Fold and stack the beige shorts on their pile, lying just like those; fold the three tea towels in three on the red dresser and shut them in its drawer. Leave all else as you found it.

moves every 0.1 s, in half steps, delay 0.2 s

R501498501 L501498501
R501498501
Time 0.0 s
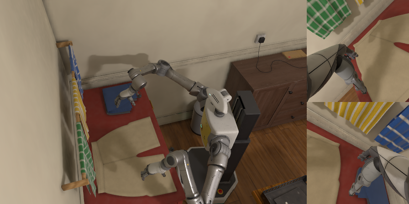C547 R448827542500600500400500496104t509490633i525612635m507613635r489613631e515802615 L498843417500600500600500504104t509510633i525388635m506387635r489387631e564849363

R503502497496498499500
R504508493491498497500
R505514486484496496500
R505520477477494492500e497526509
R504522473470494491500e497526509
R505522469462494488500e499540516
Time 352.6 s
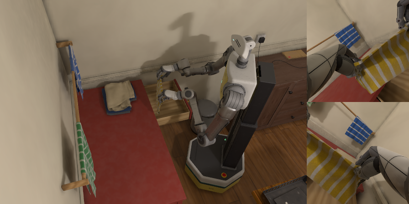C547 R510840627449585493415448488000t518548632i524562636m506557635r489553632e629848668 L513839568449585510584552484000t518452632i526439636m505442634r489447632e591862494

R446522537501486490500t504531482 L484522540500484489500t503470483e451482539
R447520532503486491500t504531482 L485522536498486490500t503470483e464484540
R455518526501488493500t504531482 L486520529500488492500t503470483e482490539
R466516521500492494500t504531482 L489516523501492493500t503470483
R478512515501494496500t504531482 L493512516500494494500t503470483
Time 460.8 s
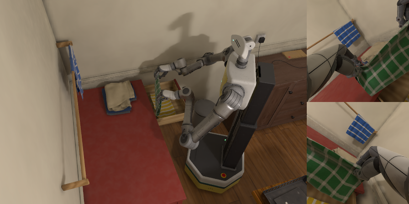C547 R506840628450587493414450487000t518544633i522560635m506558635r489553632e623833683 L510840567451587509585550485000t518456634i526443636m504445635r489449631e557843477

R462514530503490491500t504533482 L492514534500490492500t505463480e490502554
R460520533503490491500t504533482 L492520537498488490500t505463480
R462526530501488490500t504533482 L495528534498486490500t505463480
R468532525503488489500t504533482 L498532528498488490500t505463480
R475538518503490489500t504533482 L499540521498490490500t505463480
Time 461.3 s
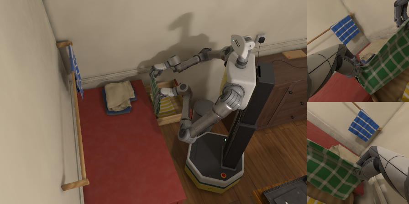C547 R496845635457590490413456480000t518544633i522560635m506557635r489553632e617825688 L508845576457590504590544492000t518456634i526444636m504445635r489449631e556845489

R480546512503492489500t504533482 L499548516500490489500t505463480
R487554507504492490500t504533482 L502556510500492489500t505463480e514510514
R492556503504494490500t504533482 L503558506500494489500t505463480e513508507
R499550501503498491500t504533482 L504550501501498490500t505463480
R503540500503500494500t504533482 L506540500501500493500t505463480
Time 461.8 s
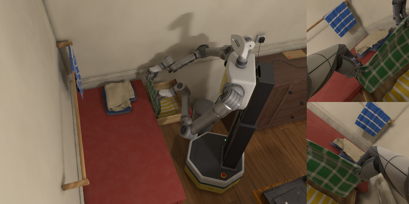C547 R491858640468594489411466471000t518544633i522560635m506557635r489553632e610818690 L508858581466594499594534500000t518456634i526443636m504445635r489449631e559848498

R507528498504500496500t504533482 L507528498t505463480
R506516500t504533482 L506518497500500497500t505463480
Rt504533482 Lt505463480
R501500499t504533482 Lt505463480
Rt504533482 L501498499t505463480
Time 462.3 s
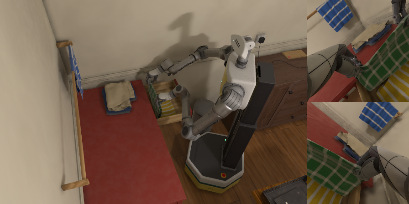C547 R491867640472596491409470470000t518544633i522560635m506557635r489553632e608819688 L509867581471596499596529501000t518456634i526443636m504445635r489449631e563850498

Rt504533482 Lt505463480
Rt504533482 Lt505463480
Rt504533482 Lt505463480
R503500497t504533482 L503500497t505463480
R504502498499500499500t504533482 L503504497t505463480
R506508500t504533482 L504508498t505463480
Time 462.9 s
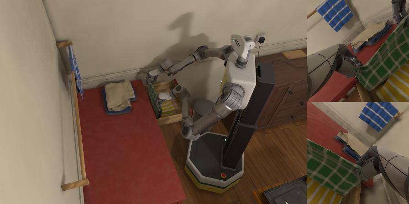C547 R491867640472596491409470470000t518544633i522560635m506557635r489553632e608819688 L509867582471596499596529501000t518456634i526443636m504445635r489449631e563850498

R506512500501500499500t504533482 L507512498t505463480
R508518500t504533482 L510518498501500499500t505463480
R511522500501500499500t504533482 L511524500500500497500t505463480
R516526501t504533482 L514526503500500497500t505463480e506504500
R518528504500500497500t504533482 L518528504t505463480
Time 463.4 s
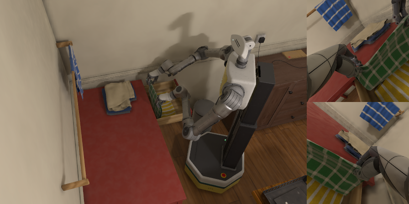C547 R492870640473596491409471470000t518544633i522560635m506557635r489553632e609820688 L510870582471596500596529501000t518456634i526443636m504445635r489449631e565851498

R521528504t504533482 L521528504501500499500t505463480
R524528504501500499500t504533482 L524528504500500497500t505463480
R526526505501500499500t504533482 L524528504t505463480
R526526505501500499500t504533482 L526526505t505463480
R526526505501500499500t504533482 L528526505500502497500t505463480
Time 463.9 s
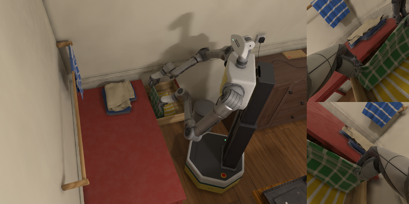C547 R497878642475596491409473470000t518544633i522560635m506557635r489553632e614824687 L515878583474596499596526501000t518456634i526444636m504445635r489449631e568853498

R527526507503500497500t504533482 L528526505t505463480
R527524507t504533482 L527526504501500499500t505463480e511506503
R527524507500500497500t504533482 L527526504t505463480
R527526507t504533482 L527526504500500497500t505463480
R526524505t504533482 L527524507t505463480
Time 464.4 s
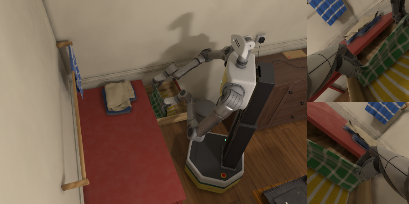C547 R504886644476597493408475469000t518544633i522560635m506557635r489553632e619827687 L522886585475597500597525501000t518456634i526443636m504445635r489449631e573856499

R528526505501500499500t504533482 L527524507t505463480
R527524507t504533482 L528526505t505463480
R527524507t504533482 L528526505501500499500t505463480
R527524507t504533482 L528524505t505463480
R530524506501500499500t504533482 L528522505t505463480
